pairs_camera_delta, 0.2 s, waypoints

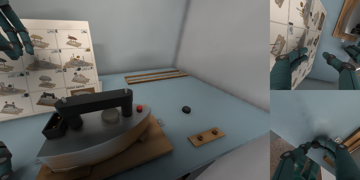R -232 151 127, -1 85 52, 45 -47 76, 15, tips 0 -17 145, 12 15 146, -12 15 146. L -291 -99 223, -1 85 53, 49 47 -74, 40, tips 0 30 146, 12 -27 146, -12 -28 147. Base. Head -8 32. Camera 226, 0 -85 -53

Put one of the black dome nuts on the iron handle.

R: position x=+6 y=-29 z=-12 rotation rx=+0.0 ry=-3.1 rz=-2.2 grip=-14 thumb thumb_x=+0 thumb_y=+15 thumb_z=-6 index index_x=+0 index_y=-12 index_z=-4 middle middle_x=+0 middle_y=-11 middle_z=-4 | L: grip=+1 thumb thumb_x=+0 thumb_y=+0 thumb_z=+0 index index_x=+0 index_y=+0 index_z=+0 middle middle_x=+0 middle_y=+0 middle_z=+0 | base forward=+0 left=+0 turn_left=+0.0 | head pan=-0.1 tilt=-0.1
